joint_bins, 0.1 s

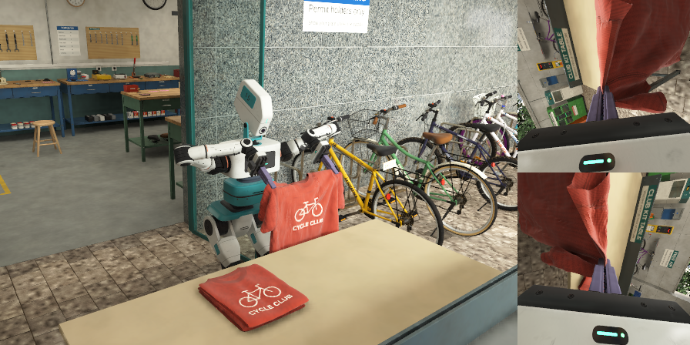R joints 128 55 -99 130 -112 79 -13, 516 -200 1063, 82 1 -57, 57 0 82, 3. L joints 136 54 -107 130 -110 76 -10, 512 202 1063, 82 1 -57, -57 0 -82, 3. Torso joints 237. Base. Camera 2045 -1393 1741, -77 56 -30, 58 81 2

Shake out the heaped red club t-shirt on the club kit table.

128 128 128 128 128 128 128 1 128 128 128 128 128 128 128 0 128 128 128 128
